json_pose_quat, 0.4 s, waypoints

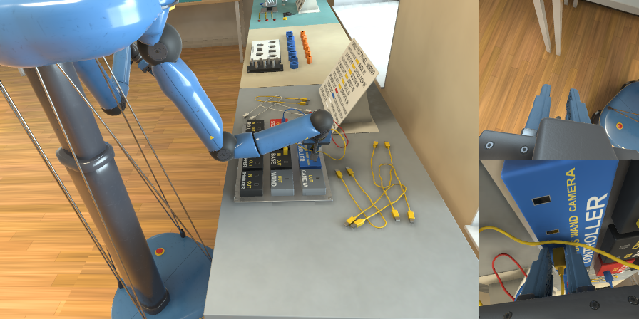R 468 -489 62, 49 31 -81, -50 87 2, 22. L 528 336 180, 41 -38 -83, -77 -63 -10, 25. Base. Camera -520 -898 807, 63 49 -60, 55 -83 -9
{"right": {"position": [0.468, -0.489, 0.062], "rotation": [0.293, -0.242, 0.921, 0.091], "gripper": 0.022}, "left": {"position": [0.528, 0.336, 0.180], "rotation": [0.083, 0.857, -0.424, 0.282], "gripper": 0.025}, "base": [0.000, 0.000, 0.000]}

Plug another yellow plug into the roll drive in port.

{"right": {"position": [0.463, -0.493, 0.074], "gripper": 0.025}, "left": {"position": [0.530, 0.333, 0.180], "rotation": [0.088, 0.863, -0.410, 0.283], "gripper": 0.030}}
